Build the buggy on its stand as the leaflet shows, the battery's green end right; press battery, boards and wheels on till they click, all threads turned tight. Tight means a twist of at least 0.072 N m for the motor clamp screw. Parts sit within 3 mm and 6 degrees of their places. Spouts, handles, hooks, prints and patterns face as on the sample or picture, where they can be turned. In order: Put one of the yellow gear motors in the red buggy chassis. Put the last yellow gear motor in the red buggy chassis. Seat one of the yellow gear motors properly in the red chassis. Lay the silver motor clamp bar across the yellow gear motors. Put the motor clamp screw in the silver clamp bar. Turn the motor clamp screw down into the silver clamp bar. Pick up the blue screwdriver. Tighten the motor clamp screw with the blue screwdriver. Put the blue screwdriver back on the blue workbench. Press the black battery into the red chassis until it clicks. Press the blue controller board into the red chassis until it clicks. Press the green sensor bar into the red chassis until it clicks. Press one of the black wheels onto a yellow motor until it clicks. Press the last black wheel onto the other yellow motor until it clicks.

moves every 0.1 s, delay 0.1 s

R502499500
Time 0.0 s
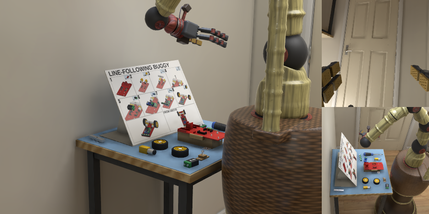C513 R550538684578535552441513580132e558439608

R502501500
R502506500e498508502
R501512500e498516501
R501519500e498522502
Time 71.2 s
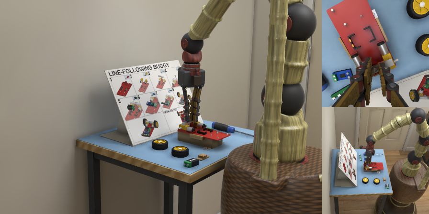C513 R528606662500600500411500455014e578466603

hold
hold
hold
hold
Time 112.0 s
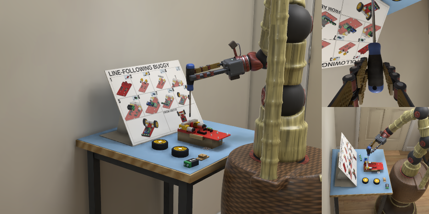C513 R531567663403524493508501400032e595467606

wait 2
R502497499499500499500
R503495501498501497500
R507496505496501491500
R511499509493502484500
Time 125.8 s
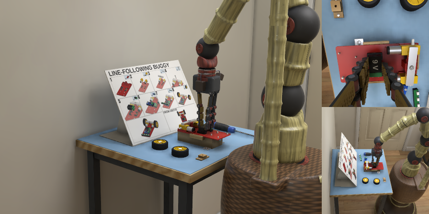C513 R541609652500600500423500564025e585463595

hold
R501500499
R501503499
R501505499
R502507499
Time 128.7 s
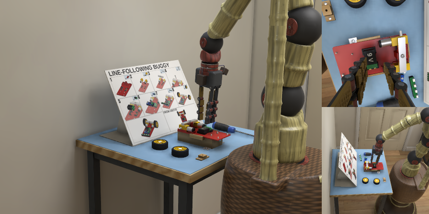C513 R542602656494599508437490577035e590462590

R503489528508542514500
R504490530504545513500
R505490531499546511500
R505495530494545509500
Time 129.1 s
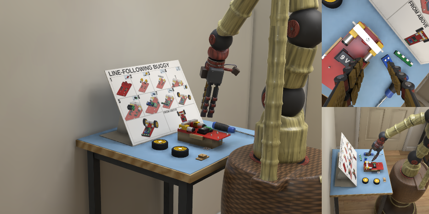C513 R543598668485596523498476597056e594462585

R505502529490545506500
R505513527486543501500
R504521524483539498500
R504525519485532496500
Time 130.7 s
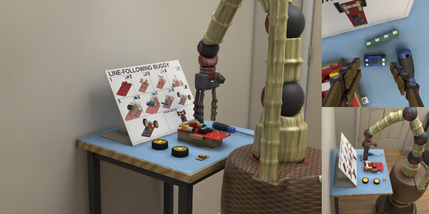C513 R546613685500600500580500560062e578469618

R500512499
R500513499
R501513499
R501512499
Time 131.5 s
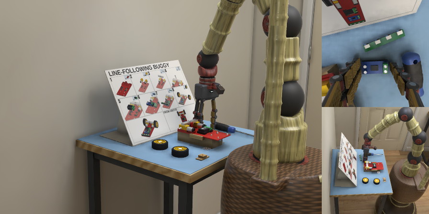C513 R545623685500600500580500560062e575473625

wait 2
R501498499500500500460
R501498499500500500460
R501498499500500500460
hold
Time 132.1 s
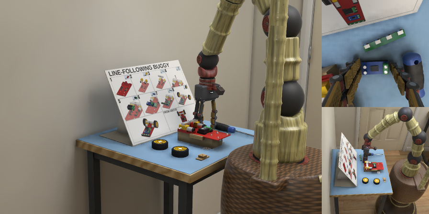C513 R545623685500600500580500560061e574473625

R500499499500500500460
R500499499500500500490
R500499499500500500490
R500499499500500500490
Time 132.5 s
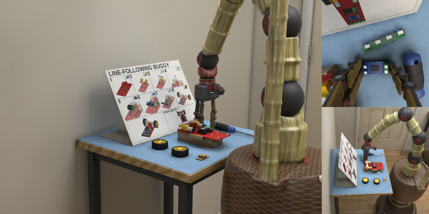C513 R545623685500600500580500560055e574473625

hold
hold
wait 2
R502495499
R503491499
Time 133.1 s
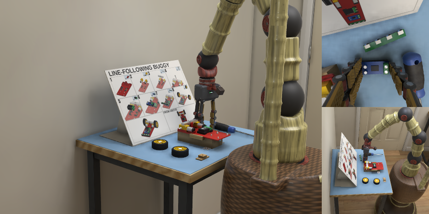C513 R545623685500600500580500560055e574473625

R508482498502499501500
R513474496503498501500
R517467488504497501500
R516466479504496501500
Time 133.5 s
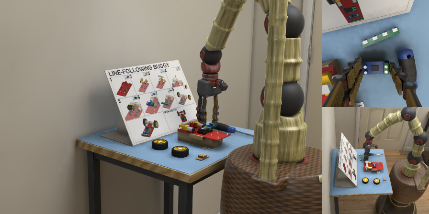C513 R548617685499600502579499561055e579469619

R509469468503494501500
R500473458501493500500
R494481449499492499500
R492489445497492499500
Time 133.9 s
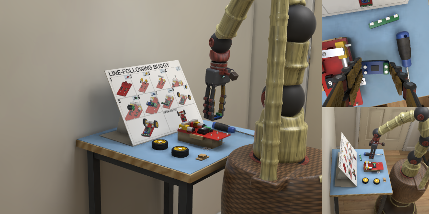C513 R553604672497600507574497567055e588463598

R493500449495492498500
R495508456494494498500
R497515469495496499500
R499516480497497499500
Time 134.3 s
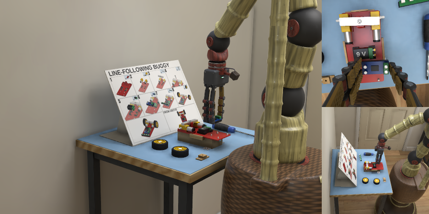C513 R550603650500600503566498575055e593462586

R500513490
R501508496
R502504499
hold
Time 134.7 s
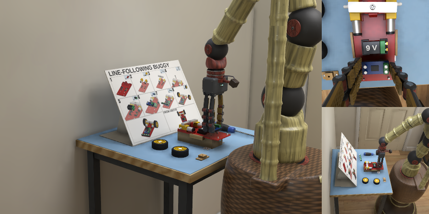C513 R549609645501600500564499577055e591463588

hold
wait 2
R501500500
R501502500
R501504500
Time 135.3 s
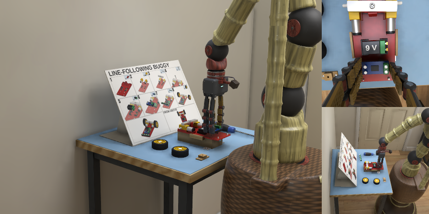C513 R549610645500600500564499577055e591463589

R501504500
R501504500
R501504500
R501503500
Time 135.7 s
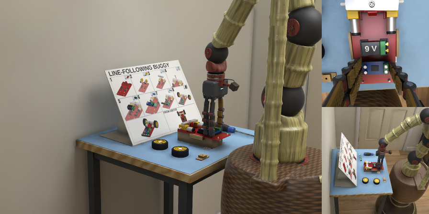C513 R549612645501600500564499577055e589463591

R501499500
hold
hold
hold
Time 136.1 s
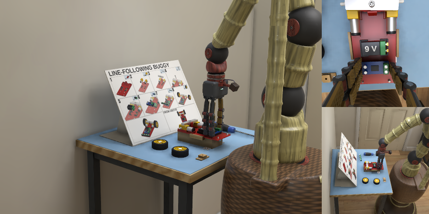C513 R549612645501600500564500577055e589463591

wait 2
R501501500
R501503500
R501505500
R501507499
hold
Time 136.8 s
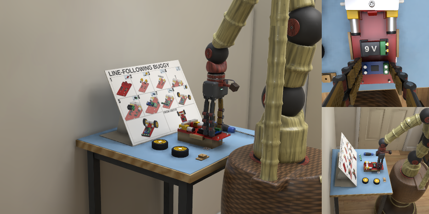C513 R549612645500600500564500577055e589463591

hold
R501502500500500500500
R501500499500500500510
R501499499500500500509
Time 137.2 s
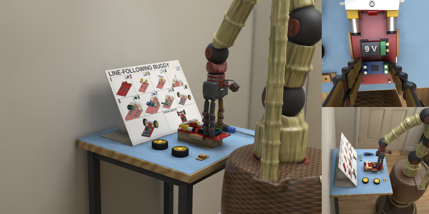C513 R549612645500600500564500577055e589463591

hold
hold
hold
R501498500
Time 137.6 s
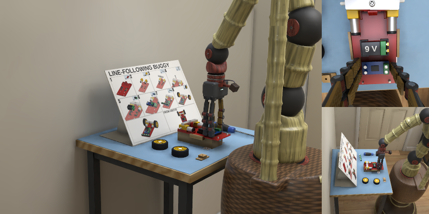C513 R549612645500600500564500577060e589463591

hold
hold
hold
R501496500
R501491500
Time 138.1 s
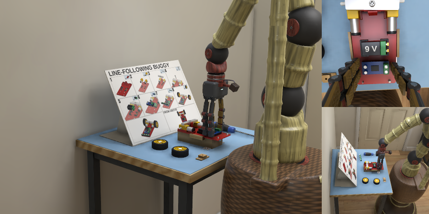C513 R549612645500600500564500577064e589463591

R500482504502502501500
R499474509504506503466
R498470520506515506500
R496472533508524508500
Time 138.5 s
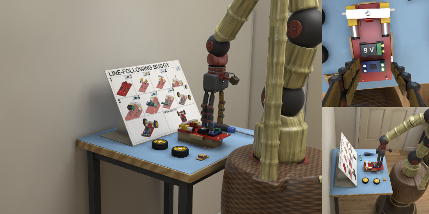C513 R549604648497600504569499572064e593462585

R494483547507534508500
R492495556504541508500
R492506560500545507500
R492512561497547505500
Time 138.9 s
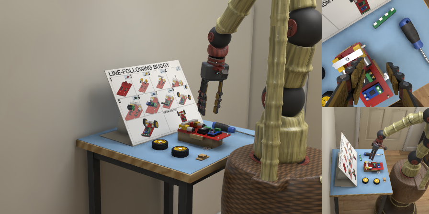C513 R546598665491599514594504535046e592462587

R493516559493546502500
R494517553490542500500
R495518542490534498500
R497519529491525497500
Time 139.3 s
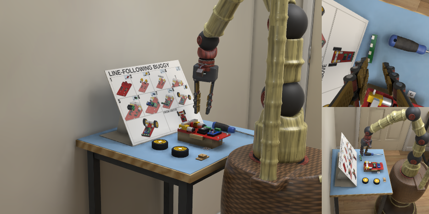C513 R542606693496600506592506462030e580467614

R499516515495514498500
R500511505499505499500
hold
R500500498501500500500
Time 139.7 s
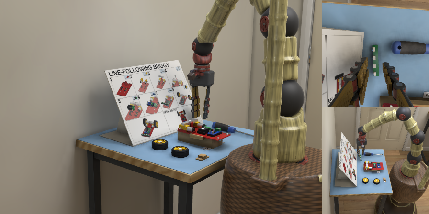C513 R541612700500600499584500446030e574473628

hold
hold
hold
hold
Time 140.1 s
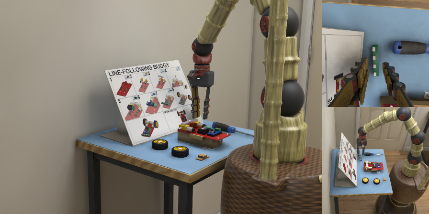C513 R541612699500600500584500445030e574473628

R500498498
hold
R500498498
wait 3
R500502499
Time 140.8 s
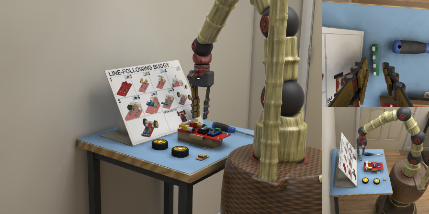C513 R541612699500600500584500446030e574473628

R501506499
R501512499
R501516499
R501518498
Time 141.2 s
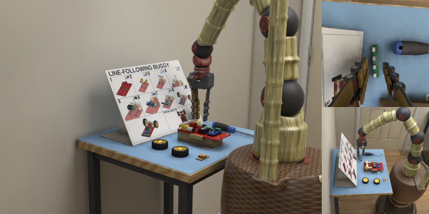C513 R541615699500600500584500446030e573474630

R500515499
R500510499
R500506499
R501502498
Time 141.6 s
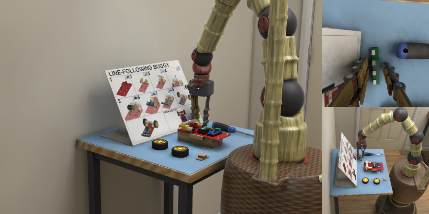C513 R541622699500600500584500446030e572477633

hold
hold
R500499499500500500470
hold
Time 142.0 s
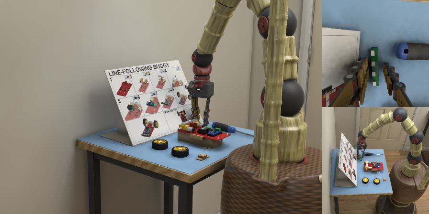C513 R541624699500600500584500446030e571477634

hold
hold
hold
hold
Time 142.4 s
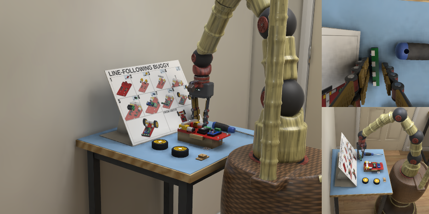C513 R541624699500600500584500446024e571478634

hold
hold
hold
hold
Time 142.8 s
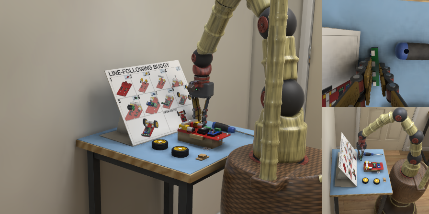C513 R541624699500600500584500446014e571478634

hold
hold
R501494499501499500500
R501490497501497501500
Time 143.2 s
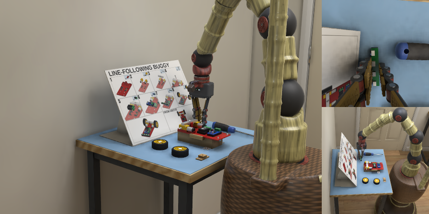C513 R541624699500600500584500446013e571478634

R502485492503490502500
R503483486506481502500
R505481479511471502500
R506482473514462502500
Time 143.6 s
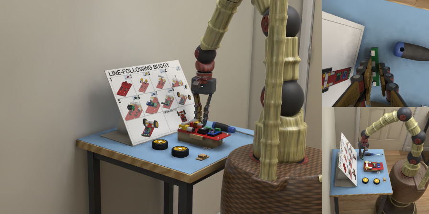C513 R542618695497600507593506465013e574473627

R507482470515458500500
R507483469515456497500
R507483469512455494500
R508483468509455491500
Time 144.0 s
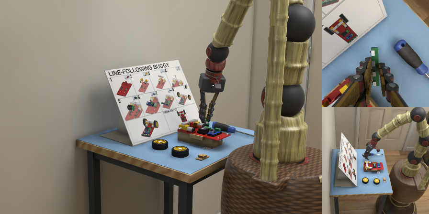C513 R545611682488596525596505529013e584466606

R508483467507455489500
R509482467505454488500
R509482467504454487500
R509483467503454487500
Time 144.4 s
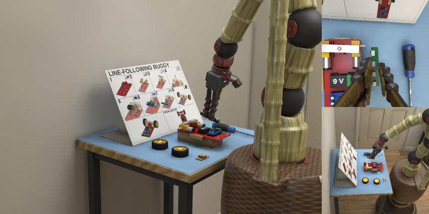C513 R549603668486595526555486582013e592463587

R509488467501454487500
R509493468498454487500e513502480
R509500468495454487500e507502491
R508504468492454487500e502500500
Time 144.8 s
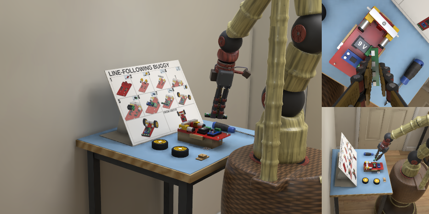C513 R552600654489598519487480597013e600463574

R508508470491457489500
R508511473491462491500
R506514480493471494500
R505515487495481496500
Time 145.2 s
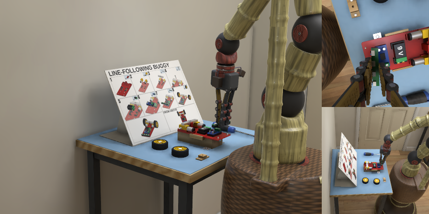C513 R555604642498600504432496573013e600463575

R503513493497491498500
R502509497
R501504499
R501500500500500501500
